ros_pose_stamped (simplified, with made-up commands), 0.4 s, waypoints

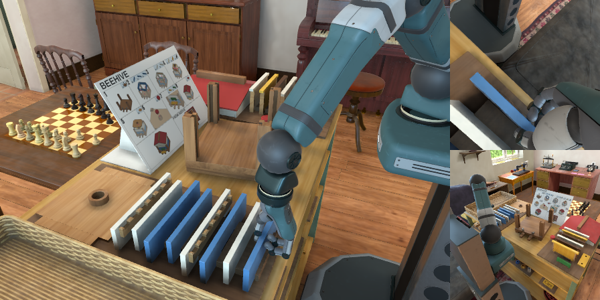R 352 455 63, 60 1 -80, -80 -2 -60, 2, tips 18 51 119, 23 67 96, 5 70 101. Base. Camera 192 964 611, 35 -77 -53, -91 -42 0
pose: {position: {x: 0.3521, y: 0.4550, z: 0.0629}, orientation: {x: -0.677, y: 0.664, z: -0.222, w: 0.227}}
gripper: {position: 0.0019}
thumb: {thumb_x: 0.0178, thumb_y: 0.0513, thumb_z: 0.1194}
index: {index_x: 0.0227, index_y: 0.0667, index_z: 0.0962}
middle: {middle_x: 0.0048, middle_y: 0.0699, middle_z: 0.1013}
base: {forward: 0.0000, left: 0.0000, turn_left: 0.000}

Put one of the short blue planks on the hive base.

pose: {position: {x: 0.3527, y: 0.4545, z: 0.1190}, orientation: {x: -0.676, y: 0.665, z: -0.222, w: 0.227}}
gripper: {position: 0.0000}
thumb: {thumb_x: 0.0202, thumb_y: 0.0624, thumb_z: 0.1133}
index: {index_x: 0.0226, index_y: 0.0656, index_z: 0.0958}
middle: {middle_x: 0.0048, middle_y: 0.0677, middle_z: 0.1012}
base: {forward: 0.0001, left: 0.0000, turn_left: 0.000}
